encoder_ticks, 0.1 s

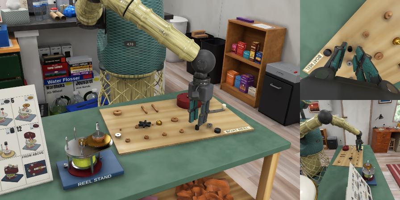R joints 114 -9 54 82 -55 -58 114, 698 278 60, -1 0 -100, -67 -74 0, 28. Torso joints 551. Camera 1755 49 631, -91 3 -42, 3 100 2
3347,1947,2658,2978,1425,1386,3347,28,551

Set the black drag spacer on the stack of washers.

3340,1942,2649,2975,1424,1396,3351,28,551
